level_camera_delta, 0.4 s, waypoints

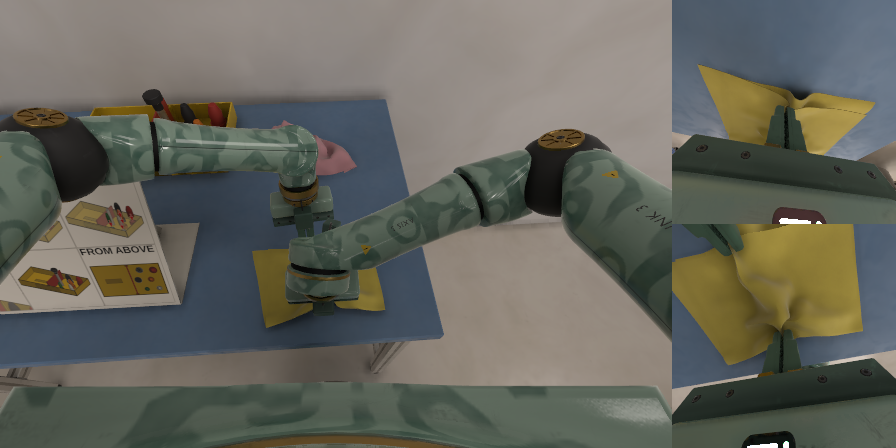R -21 551 193, 0 99 15, 100 0 6, 2. L -59 550 309, 4 96 -26, 99 0 16, 3. Base. Head 0 57. Camera 593, 0 84 54, 100 0 0

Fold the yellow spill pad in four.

R500515500500500500498 L497518493499500500502
